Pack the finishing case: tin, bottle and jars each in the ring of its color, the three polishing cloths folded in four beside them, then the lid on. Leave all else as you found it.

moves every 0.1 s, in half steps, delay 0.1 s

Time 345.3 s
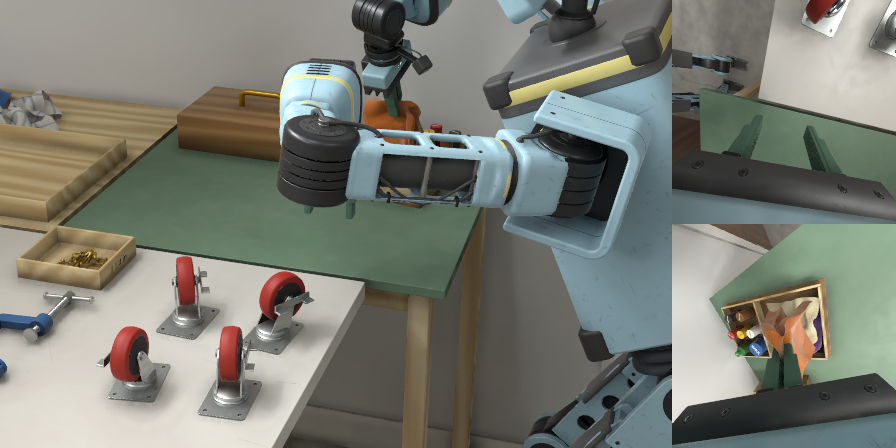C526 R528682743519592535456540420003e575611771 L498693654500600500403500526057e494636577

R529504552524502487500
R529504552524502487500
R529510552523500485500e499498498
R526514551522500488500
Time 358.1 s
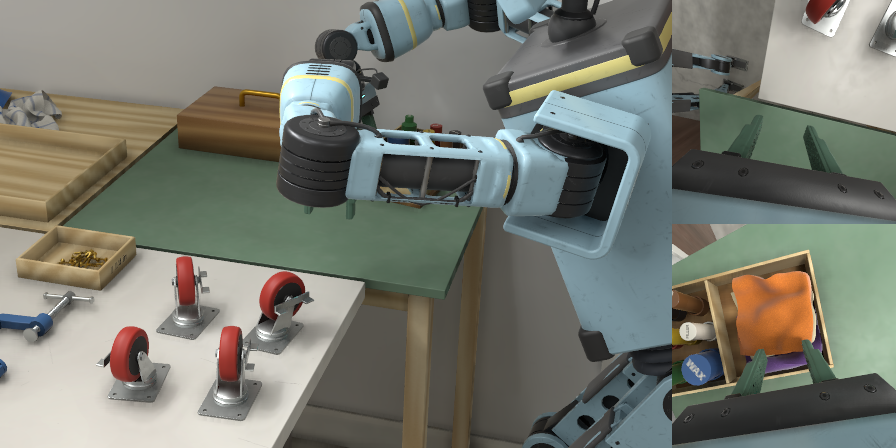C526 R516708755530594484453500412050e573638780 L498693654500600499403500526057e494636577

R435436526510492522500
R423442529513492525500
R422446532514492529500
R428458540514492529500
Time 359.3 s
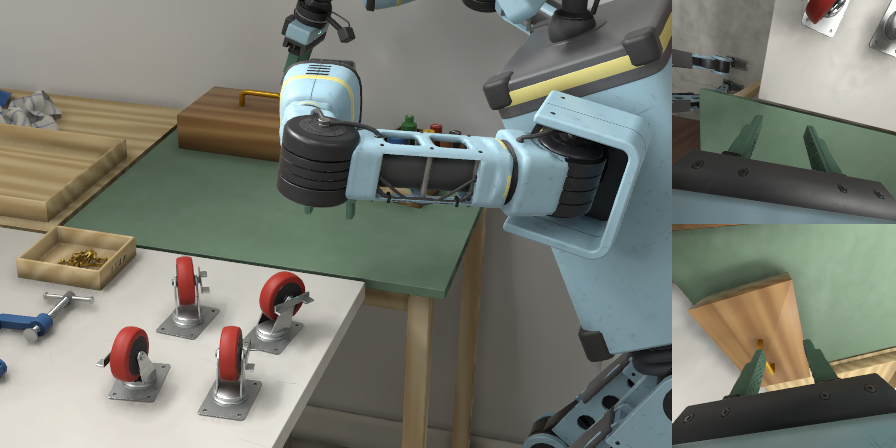C526 R477681785469594511466500406053e571629777 L498693654500600500403500526057e494636577

R466510573511498532500
R475512559509498525500
R484510542507498517500
R491506519503500510500
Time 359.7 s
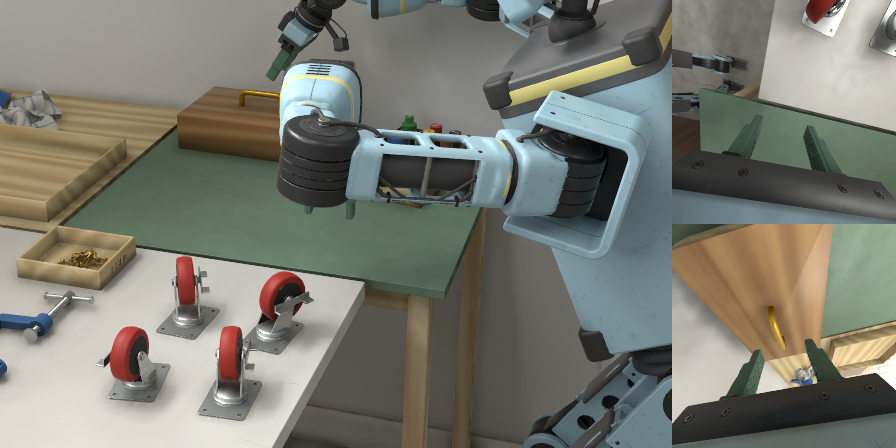C526 R469683799449585517468500405058e573634780 L498693654500600499403500526057e494636577

R498504507501500504505
R500500500
hold
hold
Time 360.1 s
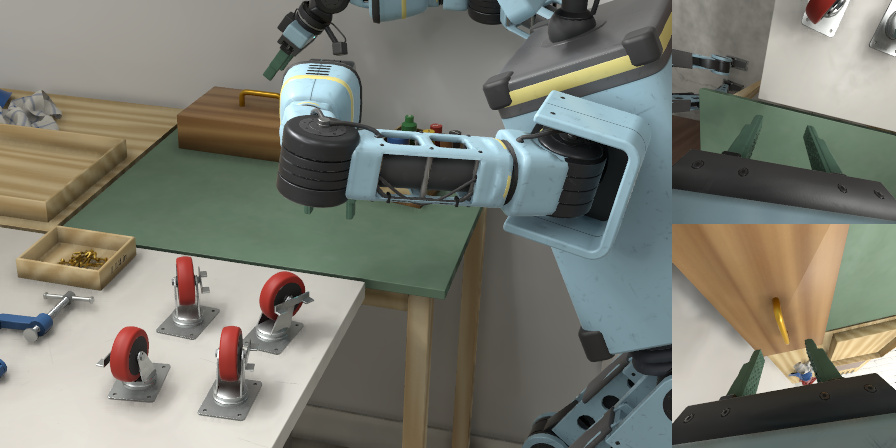C526 R468684802446582518469500405058e574636781 L498693654500600499403500526057e494636577

R500500500500500500505
R500500500500500500497
hold
hold
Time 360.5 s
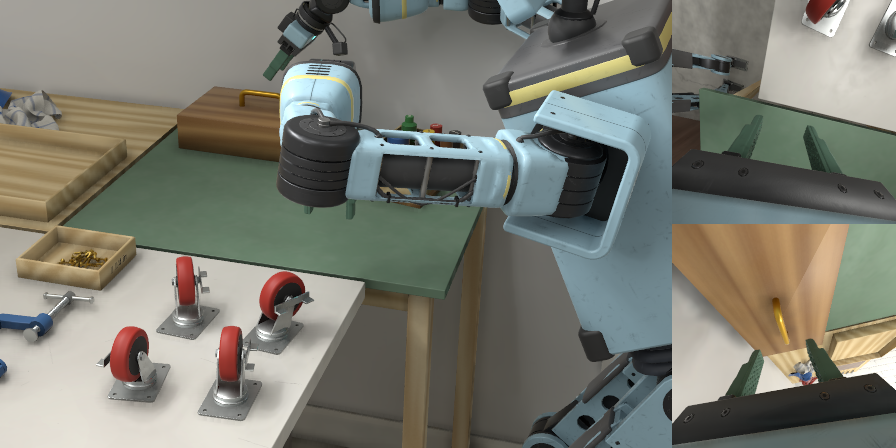C526 R468684802445582518469500405060e574635781 L498693654500600499403500526057e494636577

R492512502500500500496
R485526506500500500488
R477540508
R471546508500500500492e465524476
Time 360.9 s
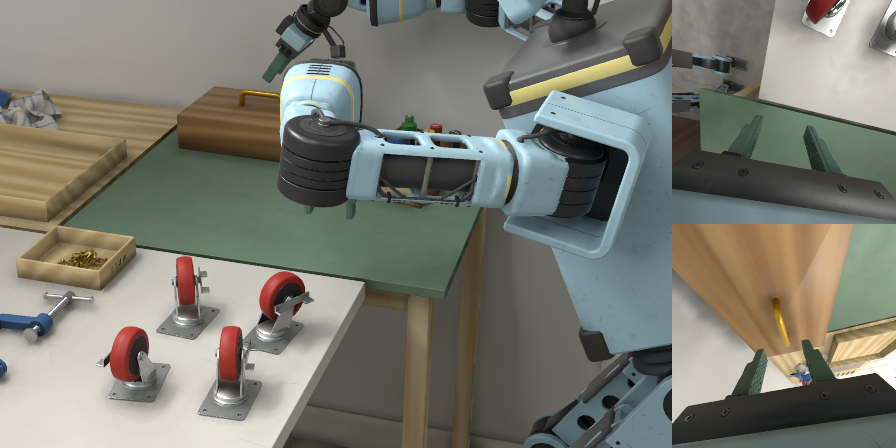C526 R467686803446582518469500405048e572637780 L498693654500600499403500526057e494636577

R470550510
R472546510500500500496
R479538508
R485526506
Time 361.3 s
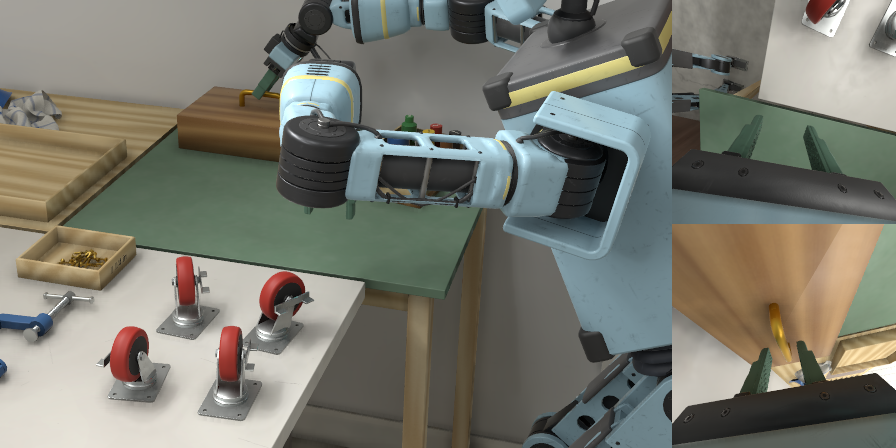C526 R460697805446582518469500405036e564644774 L498693654500600499403500526057e494637577

R493514504501502502500
hold
hold
R500500500
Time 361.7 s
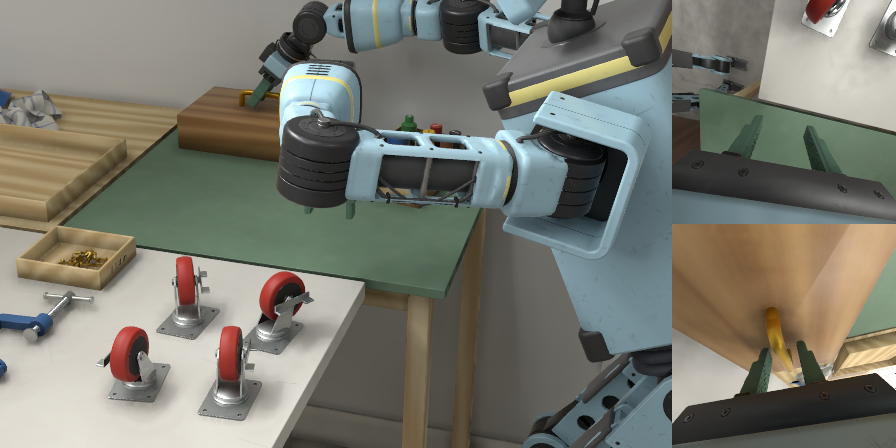C526 R458700805445582518468500405036e561647771 L498693654500600499403500526057e494637577

R500500500500500500464
hold
R500500500
hold
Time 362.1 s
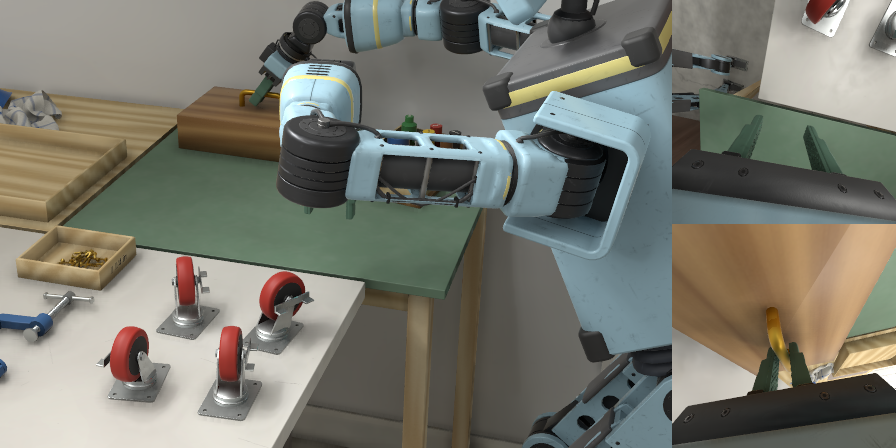C526 R458700805445582518468500405012e561647771 L498693654500600499403500526057e494637577

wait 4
R500486500
R501472498
R506454490
R512446484500502500500
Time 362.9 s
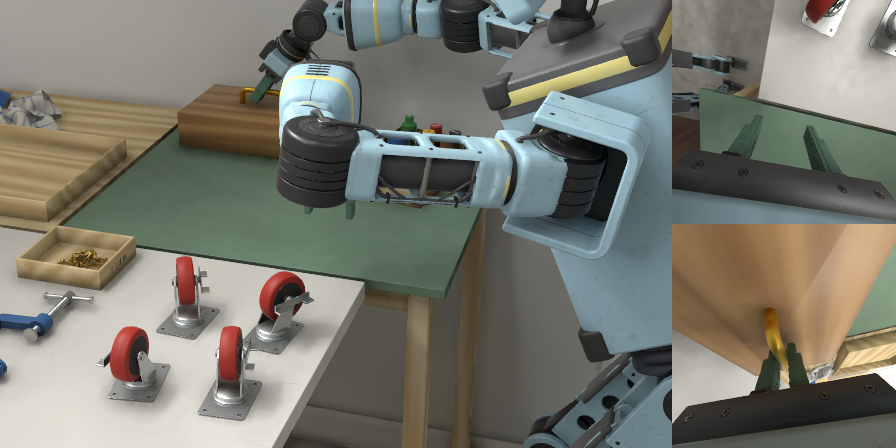C526 R459698805446582518468500405012e562646771 L498693654500600499403500526057e494637577

R517446479500504500500
R518450476500506500500e523456517
R520454474500506500500
R517454472500504500500
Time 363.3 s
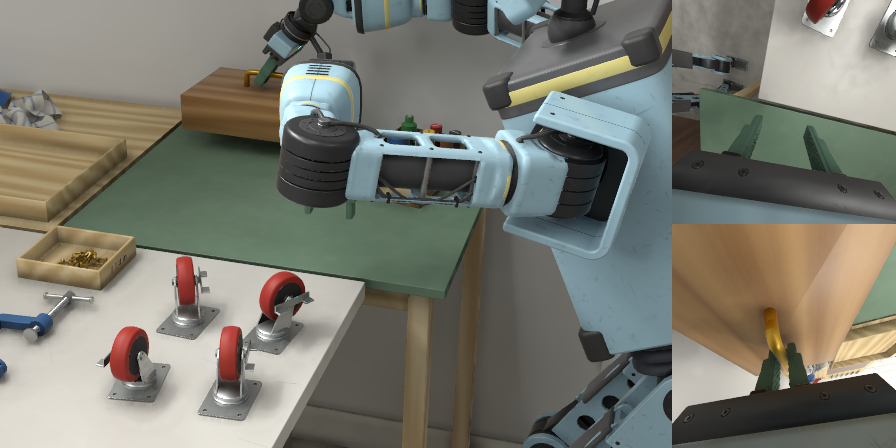C526 R462687801446582520465500406012e567638775 L498693654500600499403500526057e494636577

R515466479500504500500
R511474487
R504486493
hold
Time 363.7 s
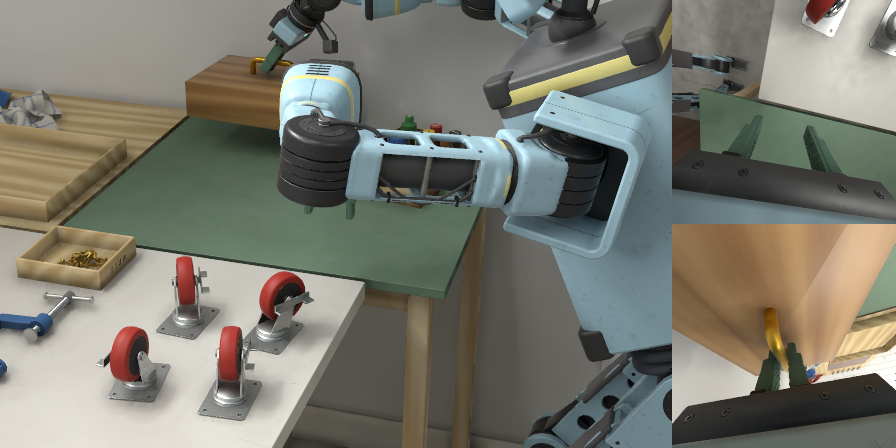C526 R465680797447582522462500408012e571632777 L498693654500600499403500526057e494636577

hold
R502498499
hold
R503496497500502500500
R511494489500506500500
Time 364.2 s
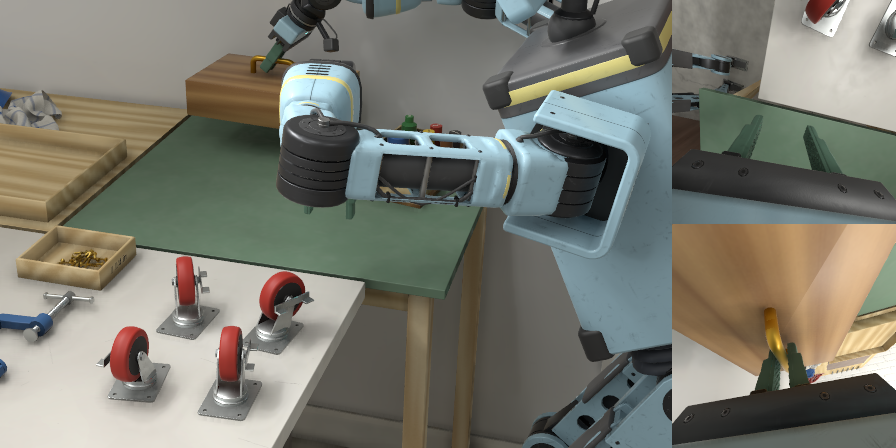C526 R465679796447582522462500407012e571632777 L498693654500600499403500526057e494636577

R521492478500510500500
R532490466500516500500
R542490457499520498500e527466507
R546488454499522498500
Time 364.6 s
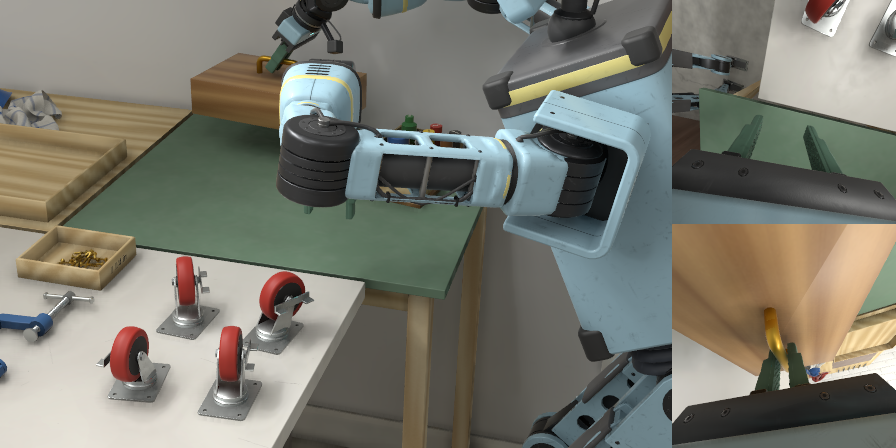C526 R469678792449582526454500411012e574629779 L498693654500600499403500526057e494636577

R546488454500522500500
R544492457500524500500
R544492463498524499500
R542494470498524499500
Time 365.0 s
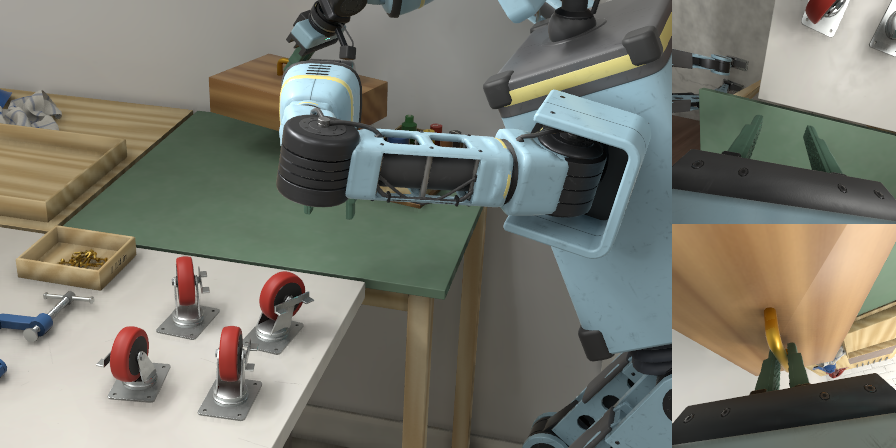C526 R479676782454581536439500421012e579622780 L498693654500600499403500526057e494636577

R539494477500526500500e505480495
R538498481500526500500e500484494
R537496482500524500500e501488496
R536498486500524500500e501488496
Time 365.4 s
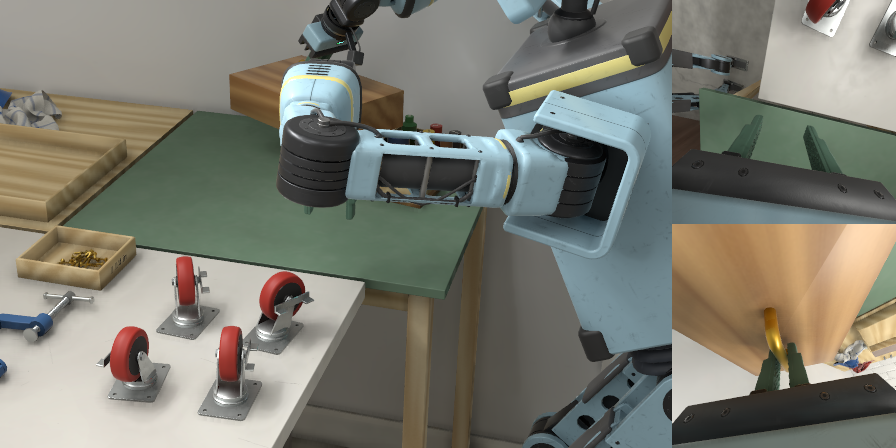C526 R488675777462582543424500435012e580619779 L498693654500600499403500526057e494636577

R536498488500524500500e500486494
R536498486499526498500
R536498486499526498500
R536496486500524500500
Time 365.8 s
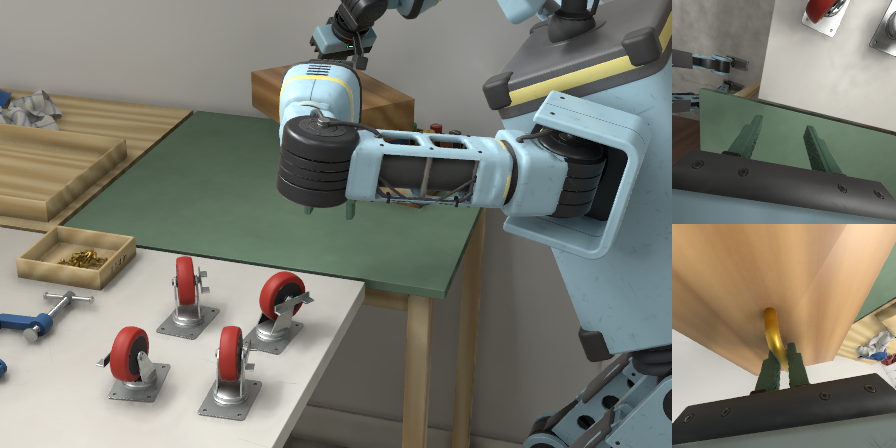C526 R496675774472582550413500451012e580616778 L498693654500600499403500526057e494637577

R536498486500524500500
R536498488500526500500
R536500488500526500500
R536498488500524500500
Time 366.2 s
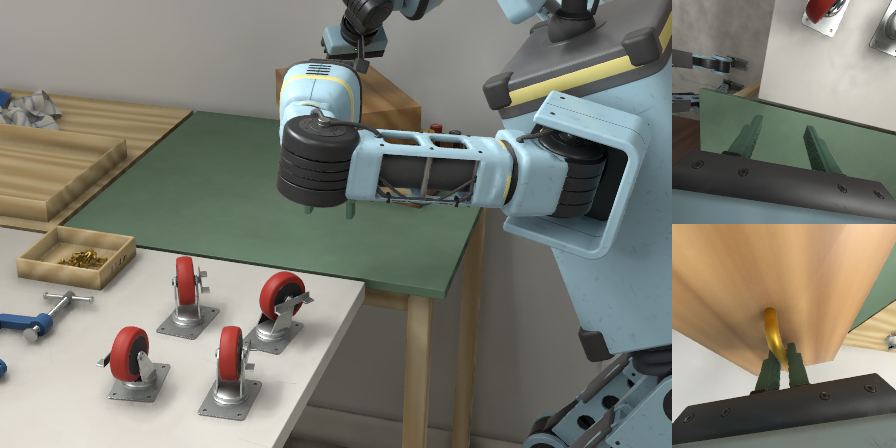C526 R504675771482582555405500469012e580615777 L498693654500600499403500526057e494636577

R537498490499524498500
R538498494500526500500e503490497
R538498496500526500500
R538498496500524500500
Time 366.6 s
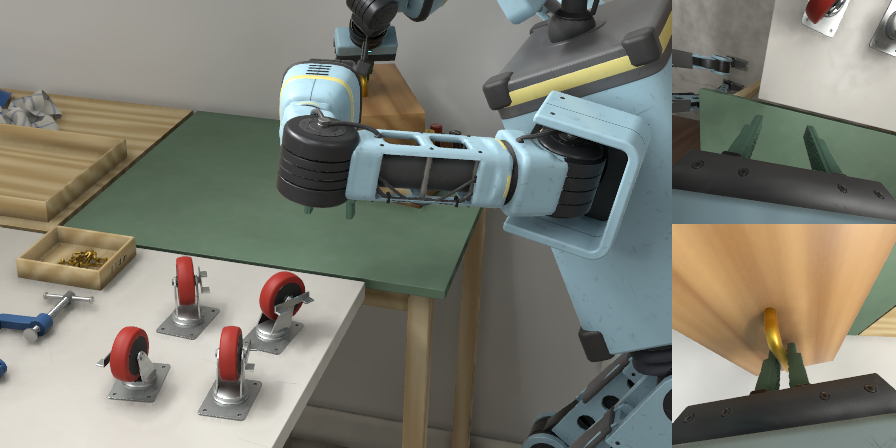C526 R512675769493582557401500489012e580614777 L498693654500600499403500526057e494636577

R537500498500524500500
R537500500499526498500
R537498500499526498500
R537498498500526500500
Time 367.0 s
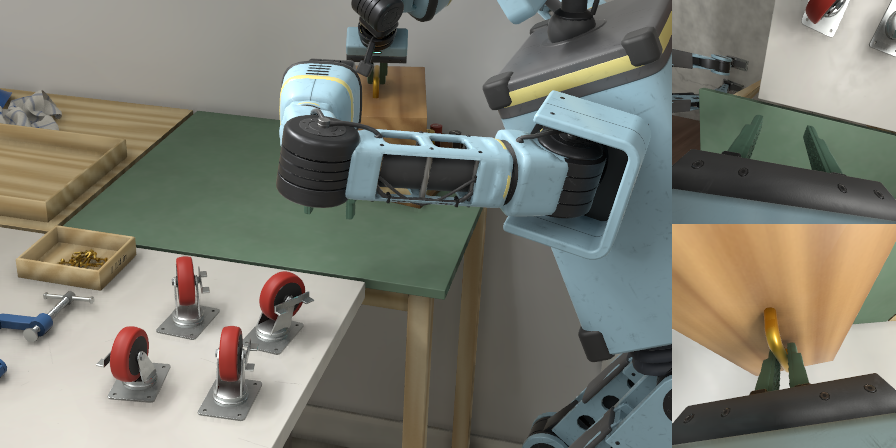C526 R520676769505582557400500509012e581614778 L498693654500600499403500526057e494636577

R539498498500526500500
R539500500500524500500
R537504500500524500500e512498505
R538510502500526500500e510500506
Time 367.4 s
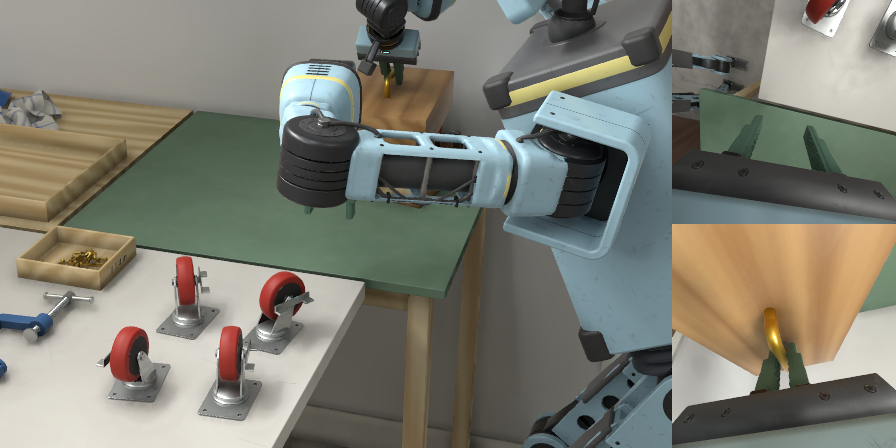C526 R529676769516582555404500528012e583614779 L498693654500600499403500526057e494636577

R538514502500524500500e511508509
R530518504500518500500e511508509
R522518504500512500500
R511508501500506500500
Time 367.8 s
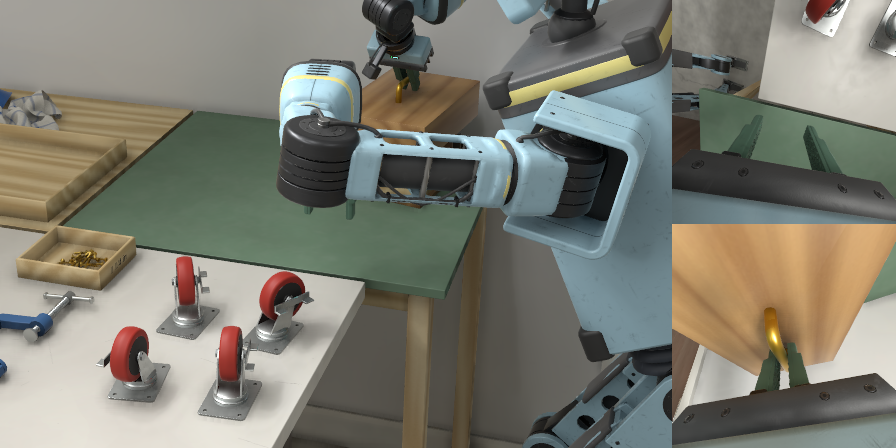C526 R537679769526582551411500545012e586616781 L498693654500600499403500526057e494637577

R502502499
hold
hold
R500504500
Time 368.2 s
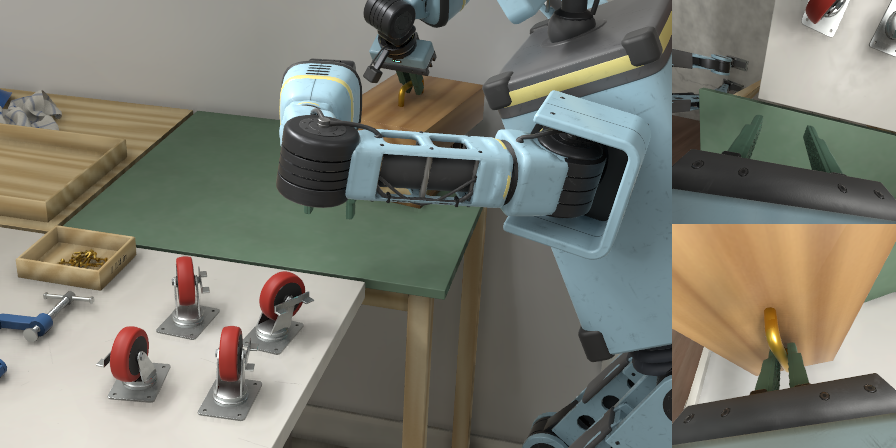C526 R538681770527582551412500547012e586616782 L498693654500600499403500526057e494636577

R500512500
R500520500
R499524498
R499526498498500501500
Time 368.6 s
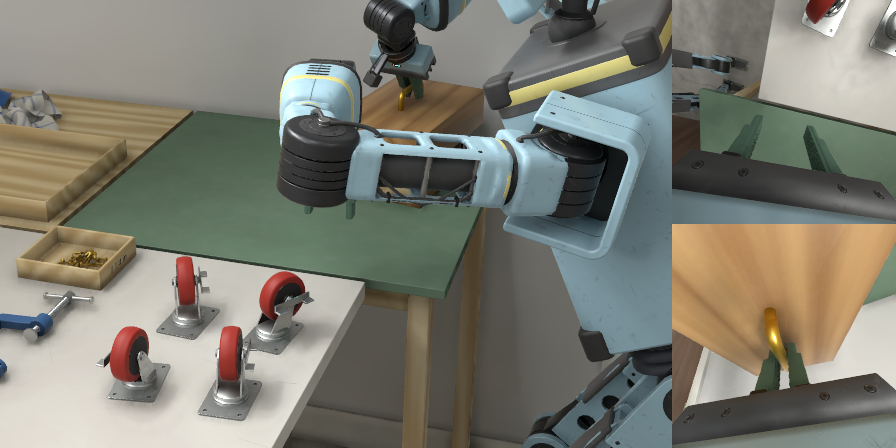C526 R538684770527582551412500547012e586618782 L498693654500600499403500526057e494636577

R500524500
R500518500
R502512499
R499506498
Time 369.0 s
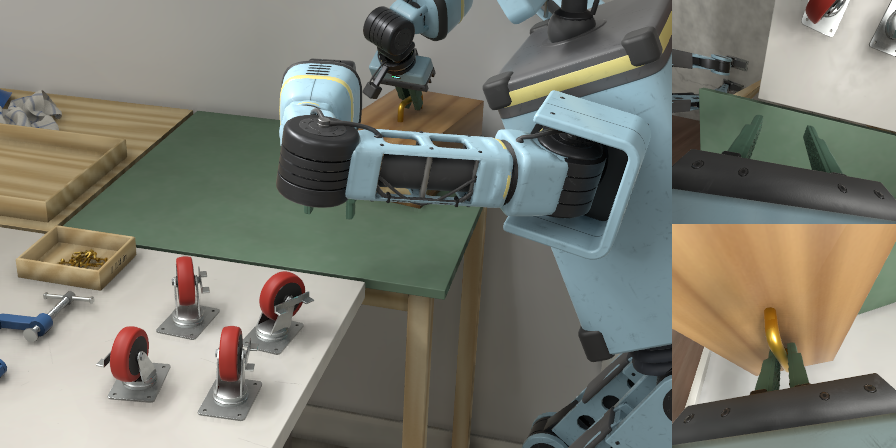C526 R538689770527582550412500547012e585620782 L498693654500600499403500526057e494636577

R499500498
hold
hold
hold
R499500498502500499500
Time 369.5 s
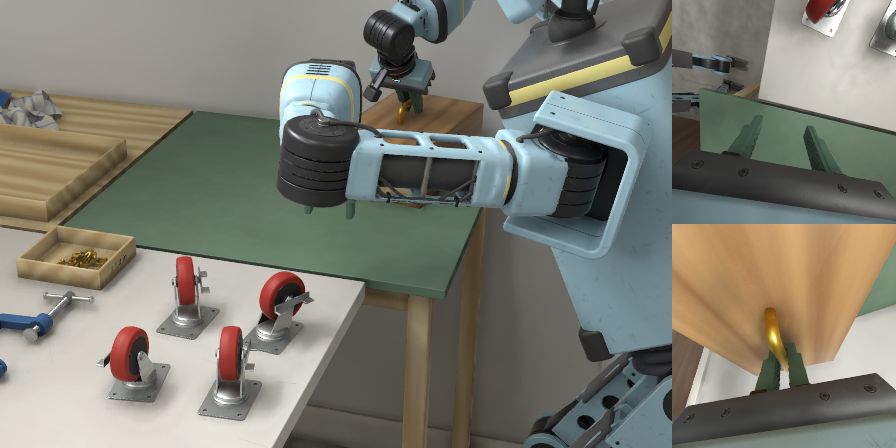C526 R538690770527582550412500547012e584621783 L498693654500600499403500526057e494636577

R501500498504502499500
R501500498
hold
hold
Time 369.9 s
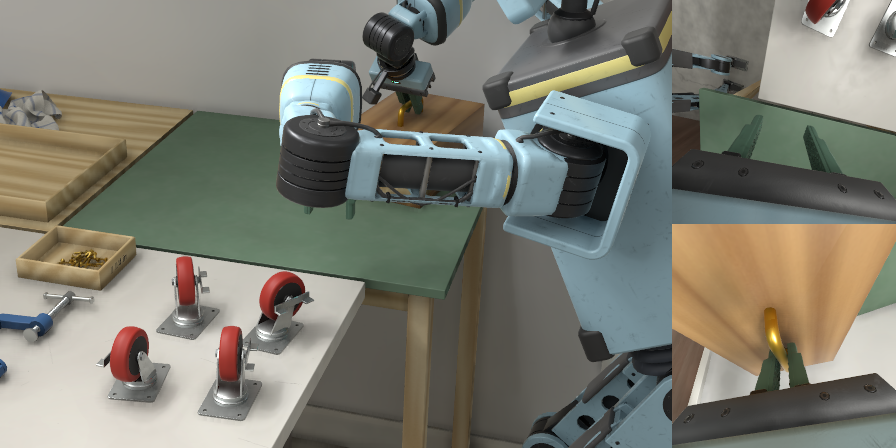C526 R538691770528581551412500548012e583621782 L498693654500600499403500526057e494636577

hold
R499500498
R499504498
R500508500
R500510500
R500510500
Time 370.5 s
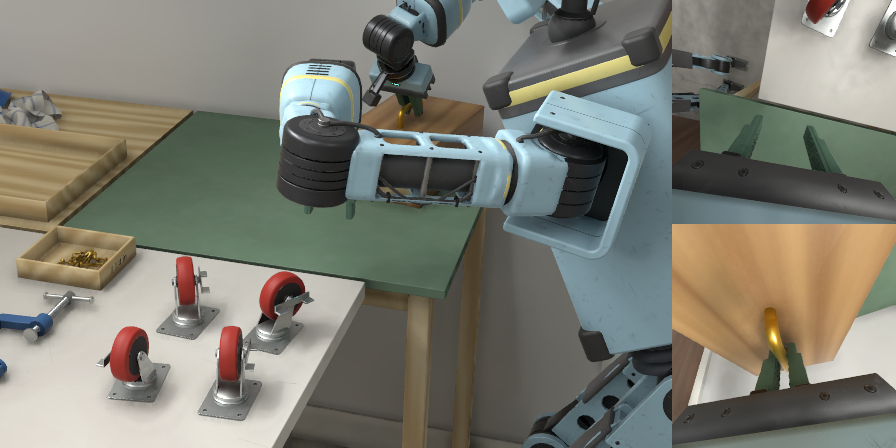C526 R538692769528581551412500548012e583622782 L498693654500600499403500526057e494636577

R499510498
R499508498
R500508500
R500510500e495496495
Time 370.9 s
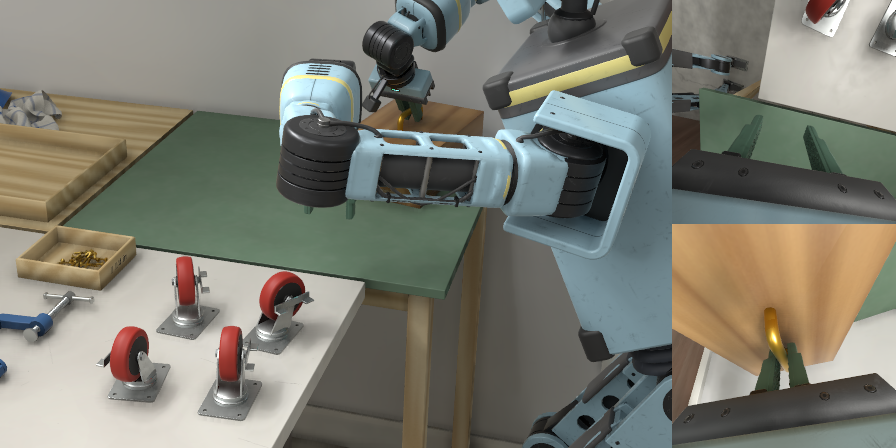C526 R538695769528581551412500548012e582623782 L498693654500600499403500526057e494636577

R500510500e495500497
R499510498e496504499
R501510498
R501508498
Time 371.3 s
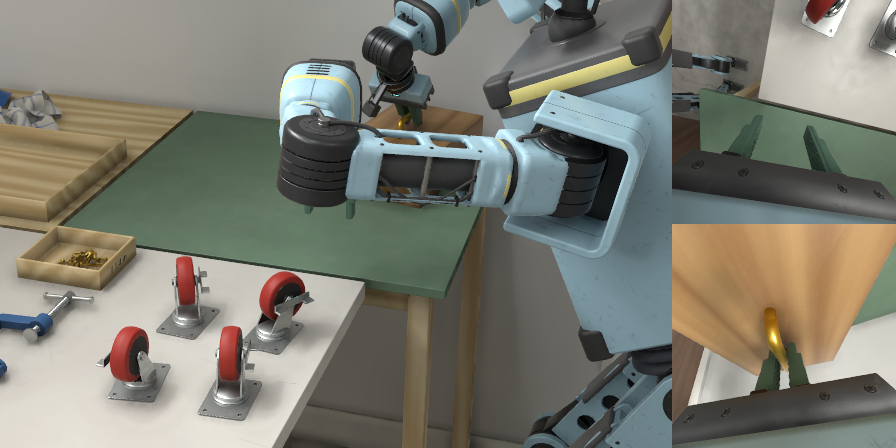C526 R538697769528581551412500548012e582623782 L498693654500600499403500526057e494636577

R499506498
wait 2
R500508500
R500512500
R500514500
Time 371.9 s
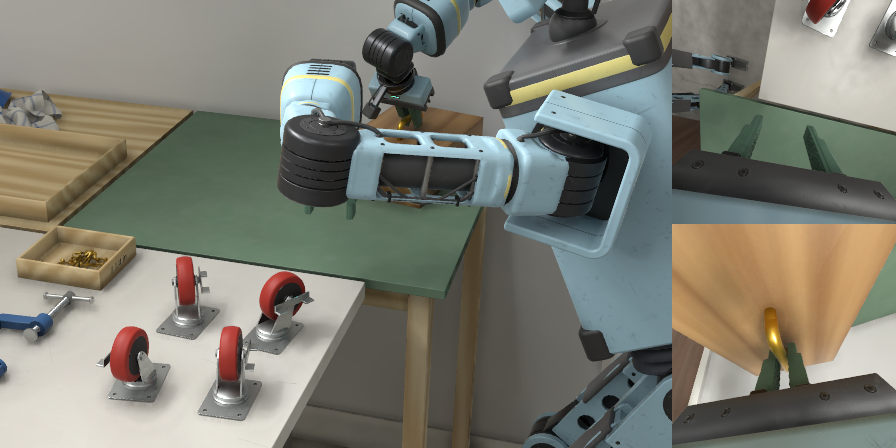C526 R538698769527581551412499548012e581624782 L498693654500600499403500526057e494636577

R500518500
R500520500
R500522500
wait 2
R502518499
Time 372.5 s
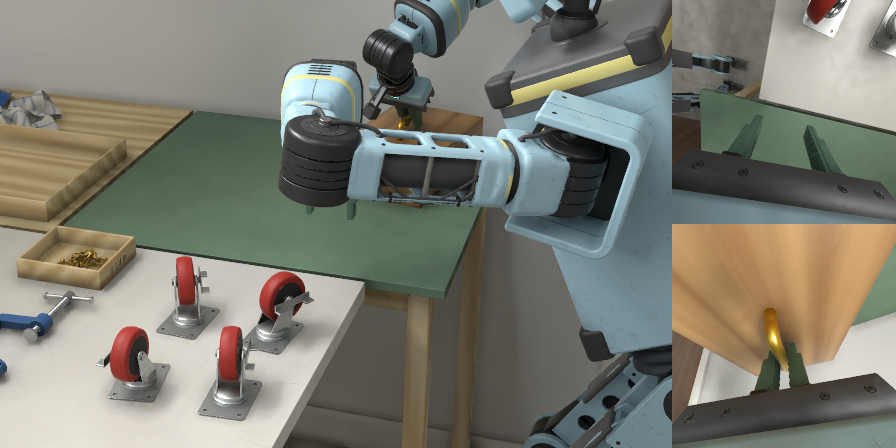C526 R538698769527581552412499548012e581624782 L498693654500600500403500526057e494636577

R502516499
R502510499
R499506498
R499500498
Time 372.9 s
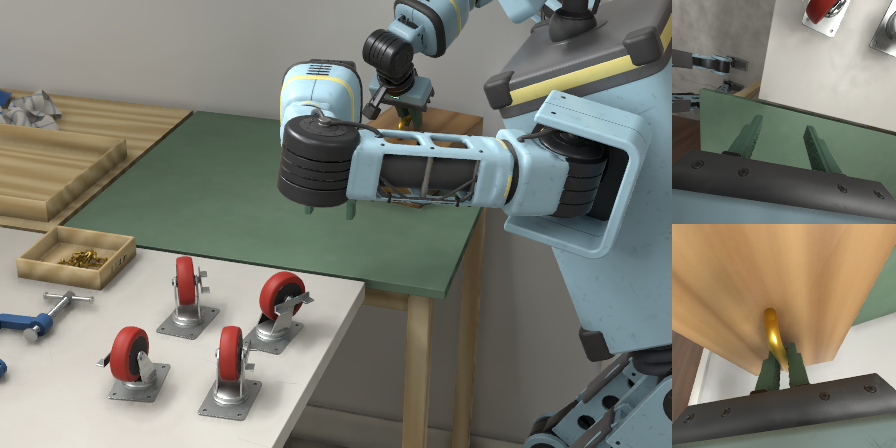C526 R538698769527581552412499548012e581624782 L498693654500600499403500526057e494636577

R499496498
R500492500
R500492500
R502494499
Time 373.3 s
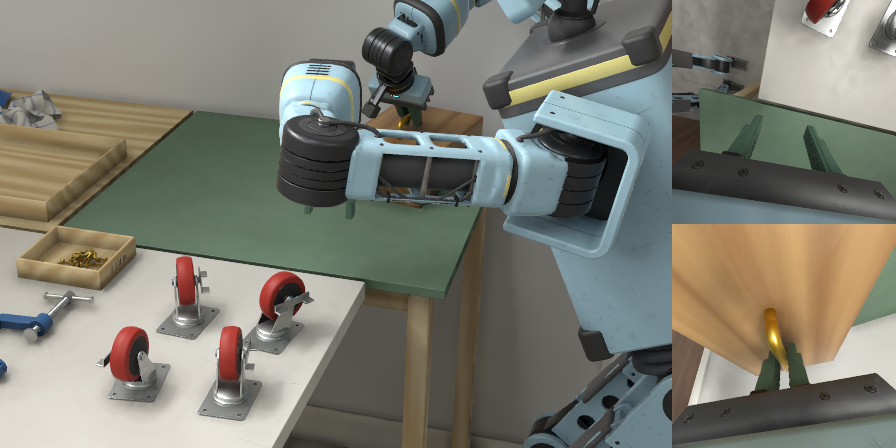C526 R538697769528581551412500548012e581624782 L498693654500600499403500526057e494636577

hold
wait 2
R499500498
R499504498
R499508498
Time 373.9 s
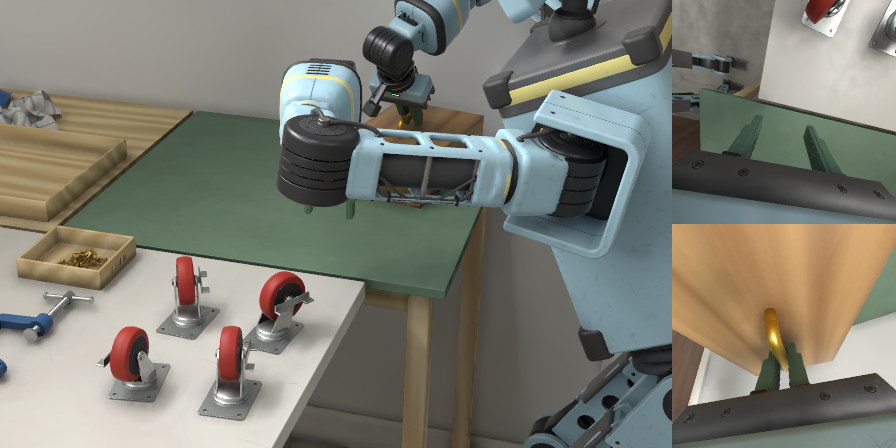C526 R538697769528581551412500548012e582623782 L498693654500600499403500526057e494636577

R500508500
R500510500
R500514500
R500520500
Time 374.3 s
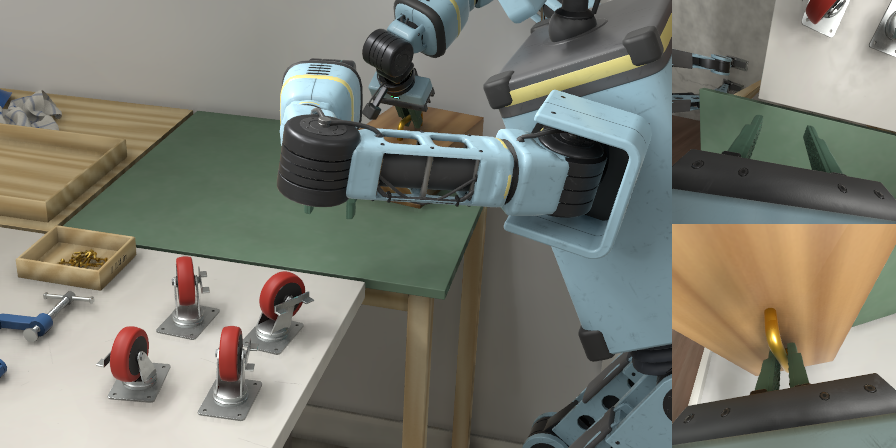C526 R538698769528581551412499548012e581624782 L498693654500600500403500526057e494636577

R500524500
R502526499
R502528499
R502526499
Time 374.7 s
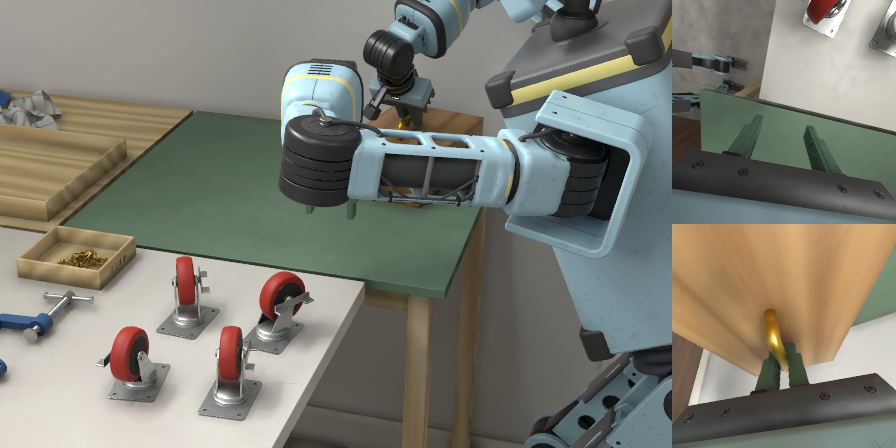C526 R538698769527581552412498548012e581624782 L498693654500600500403500526057e494636577

hold
hold
R502518499
R502512499
R502506499
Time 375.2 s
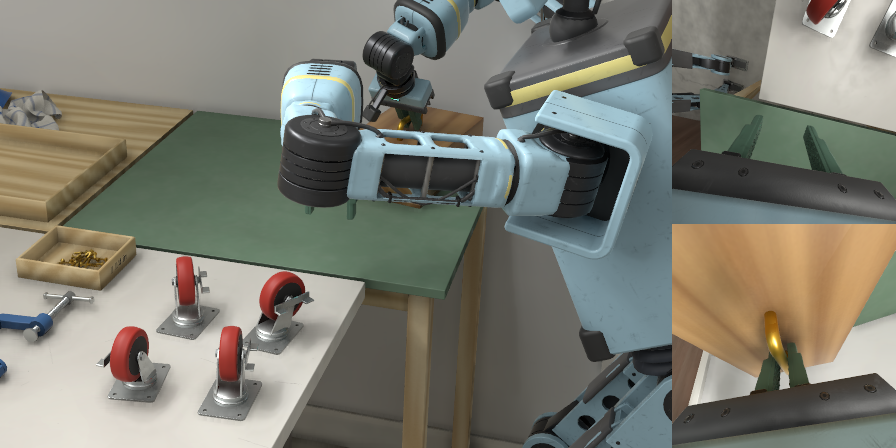C526 R538699769527581552412499548012e581625782 L498693654500600500403500526057e494636577

R500500500
hold
hold
hold
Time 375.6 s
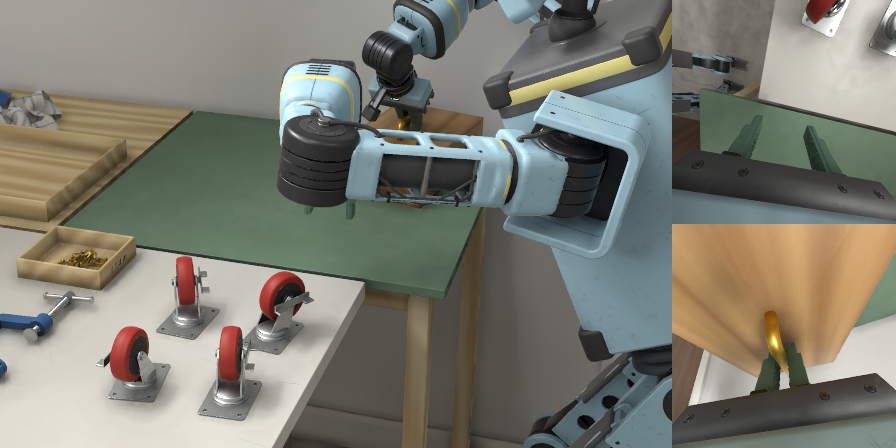C526 R538699769528581551412499548012e581625782 L498693654500600499403500526057e494636577

R502502499500500500533
hold
hold
R500500500
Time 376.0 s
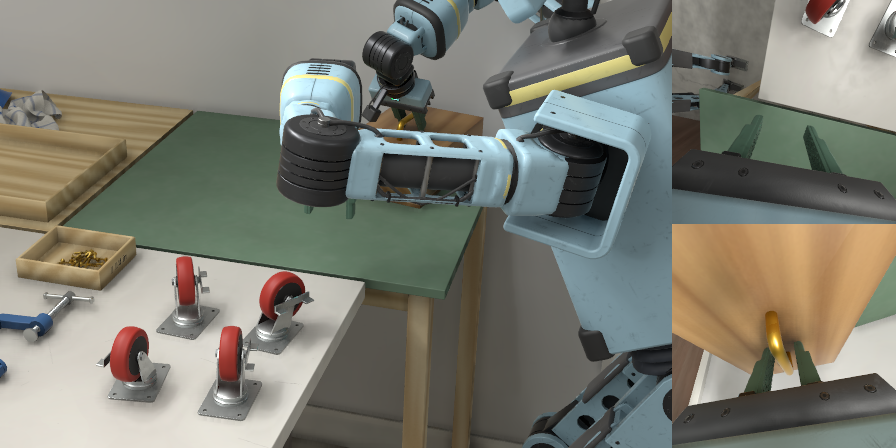C526 R538699769528581552412499548036e581625782 L498693654500600499403500526057e494636577

hold
hold
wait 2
R495484491500500500504e496486493
R488466478500500500509e492476488
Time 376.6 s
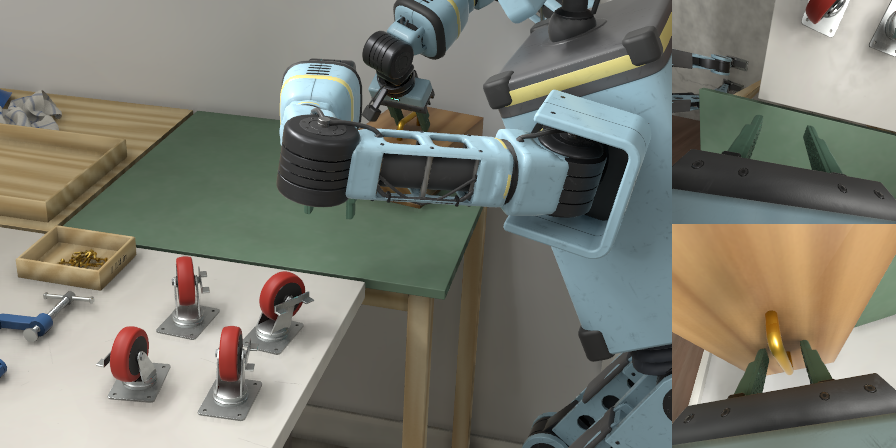C526 R538699769527581551412499548045e581625782 L498693654500600499403500526057e494636577

R480450464498498501500e484472479
R475442455496496501503
R467444447492492502500
R463454440488486503500
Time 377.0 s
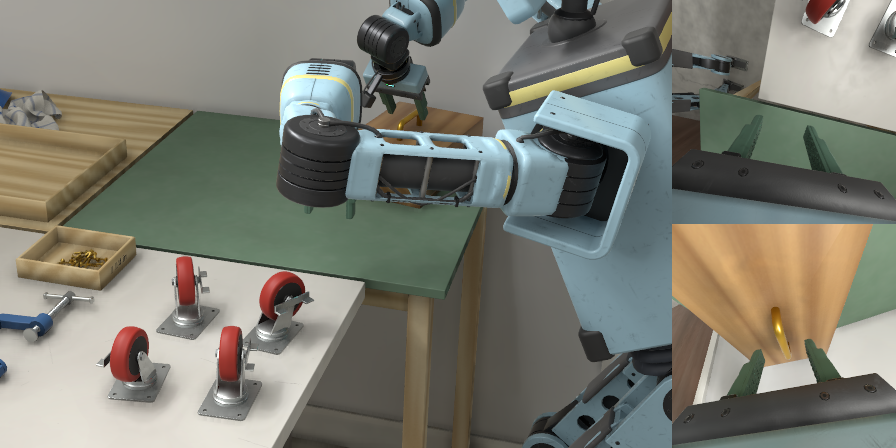C526 R534689762526582551412499547057e578619778 L498693654500600499403500526057e494636577

R460458436485482506500
R457460435483482507503
R459462432483480507500e477478469
R460464436485480506500
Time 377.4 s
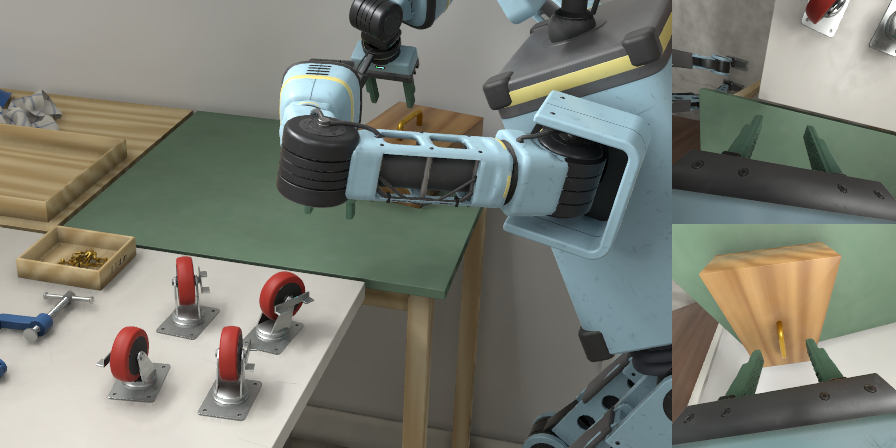C526 R525679748517588544407500536060e573615773 L498693654500600499403500526057e494636577

R467470449486484504500
R478482465490490503500
R489492484
R497498497498498501500
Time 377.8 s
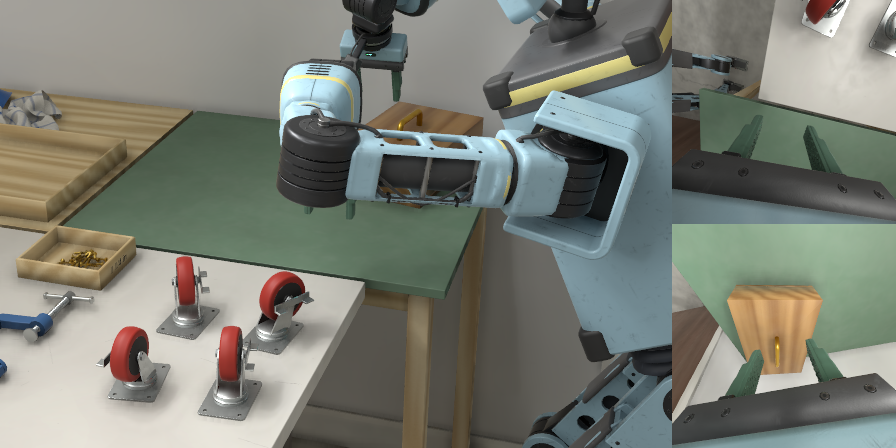C526 R518672736509592537403500524060e570612767 L498693654500600499403500526057e494636577

hold
hold
hold
hold
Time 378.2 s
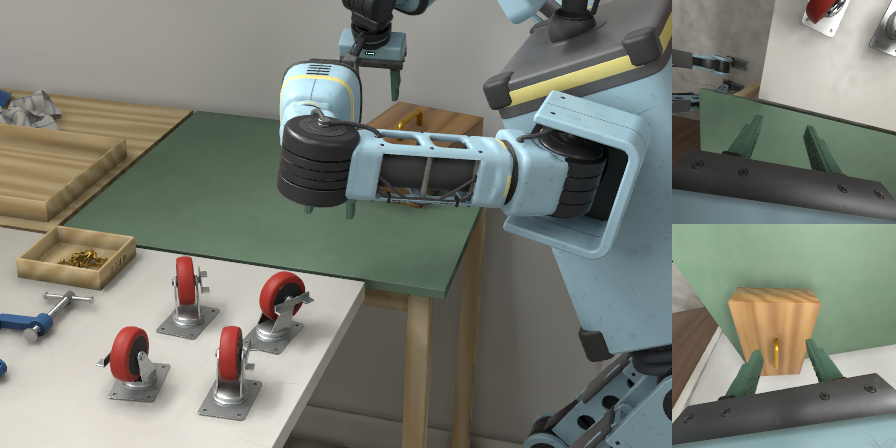C526 R518672736509593536403500523060e569612767 L498693654500600499403500526057e494636577

hold
hold
hold
hold
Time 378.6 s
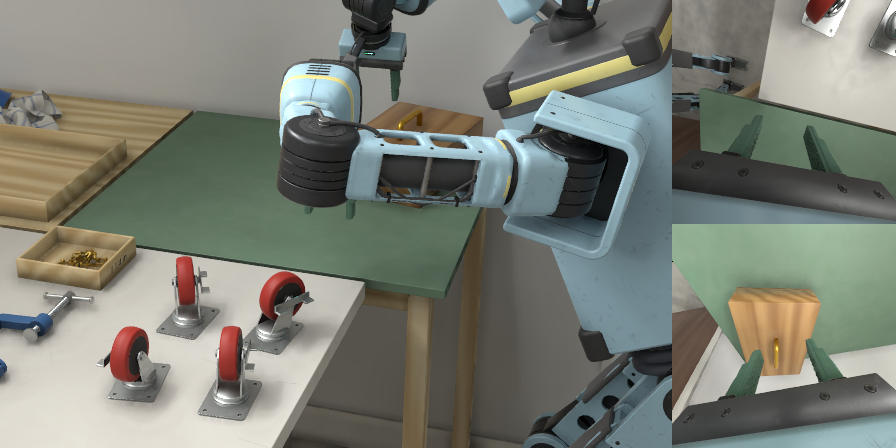C526 R518672736509593536403500523060e569612767 L498693654500600499403500526057e494636577

hold
hold
hold
hold
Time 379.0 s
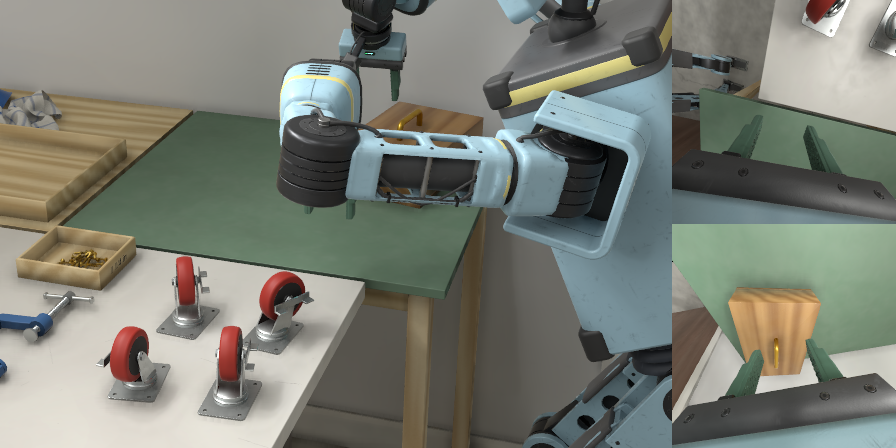C526 R518672736509593536403500523060e569612767 L498693654500600499403500526057e494636577

done
